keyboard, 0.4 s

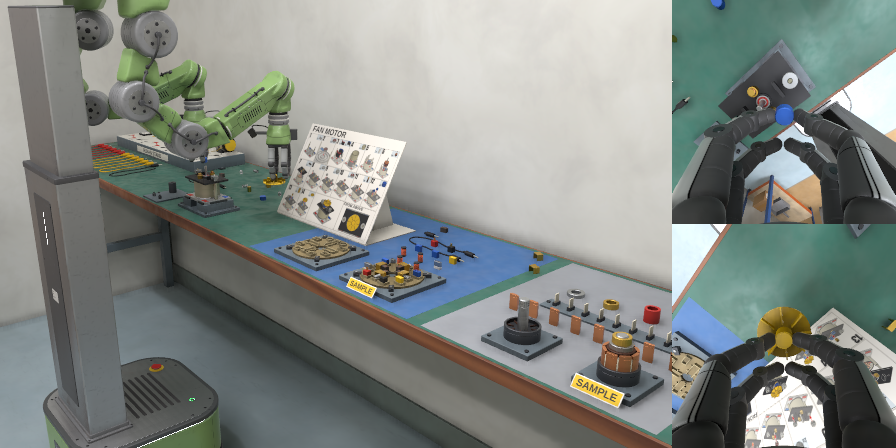R -171 490 2020, -1 100 0, 7 0 100, 16, tips 19 -15 146, 18 16 146, -18 8 144, -18 -8 144. L -437 467 2162, 0 100 0, -3 0 -100, 16, tips 19 16 146, 18 -16 146, -18 -9 144, -18 8 144. Base. Camera 641, 0 30 95, 100 2 0

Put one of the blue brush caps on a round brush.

R> a1 r1 w1 x14 L> a14 f11 w11 q12 x15
